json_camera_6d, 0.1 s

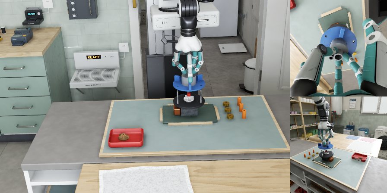R 174 -105 1615, 6 89 45, 96 -17 22, 18, tips 0 -17 146, 89 -29 145, 10 13 146, -11 14 146, -100 -33 140. Base. Camera 849, -6 -89 -44
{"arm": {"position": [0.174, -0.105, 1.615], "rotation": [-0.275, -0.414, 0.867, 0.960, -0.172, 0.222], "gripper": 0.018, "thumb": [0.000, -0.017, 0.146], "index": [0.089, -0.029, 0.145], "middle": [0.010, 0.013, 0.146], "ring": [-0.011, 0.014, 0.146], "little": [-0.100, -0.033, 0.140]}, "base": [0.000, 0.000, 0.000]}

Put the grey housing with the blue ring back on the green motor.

{"arm": {"position": [0.173, -0.100, 1.616], "rotation": [-0.275, -0.415, 0.867, 0.960, -0.172, 0.222], "gripper": 0.003, "thumb": [0.000, -0.002, 0.138], "index": [0.090, -0.029, 0.144], "middle": [0.003, 0.002, 0.139], "ring": [-0.003, 0.002, 0.139], "little": [-0.100, -0.033, 0.140]}, "base": [0.000, 0.000, 0.000]}
